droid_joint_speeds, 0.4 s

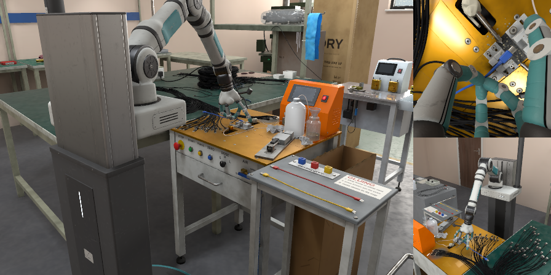R joints -13 53 85 -16 31 -135, 713 120 810, 24 -9 -97, -92 30 -26, 0, tips 0 -7 135, 89 -29 145, 6 5 135, -6 6 136, -89 -29 145. Torso joints 674. Base. Camera -571 -832 1277, 71 62 -33, 66 -75 -1

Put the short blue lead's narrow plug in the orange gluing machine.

[-0.09, 0.08, -0.08, -0.37, 0.18, 0.42, 1.00, 0.000, 0.000, 0.000, 0.000, 0.000, 0.000, 0.000, 0.000, 0.000, 0.000, 0.000, 0.000, 0.000, 0.000, 0.000, 0.000, 0.000, 0.000, 0.000]
